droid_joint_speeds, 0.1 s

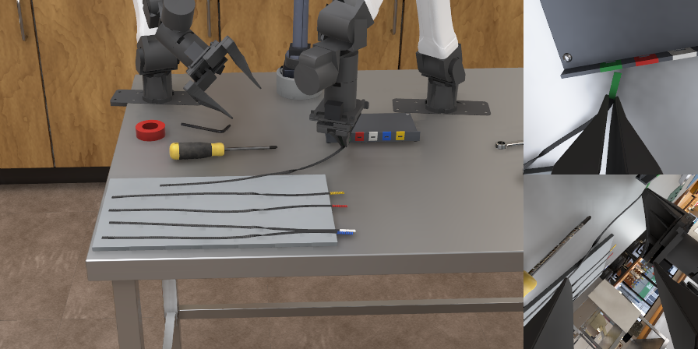R joints 27 -36 159 -1 62 29, 253 -93 81, 46 75 -47, -42 65 63, 75. L joints 38 18 105 57 90 23, 285 104 18, -1 0 -100, 25 97 0, 6. Camera 1754 105 754, -87 -9 -48, -10 99 -1

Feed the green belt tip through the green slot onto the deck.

[0.00, 0.00, 0.00, 0.00, 0.00, 0.00, 0.00, 0.05, -0.03, 0.01, 0.00, 0.00, 0.04, 0.94]
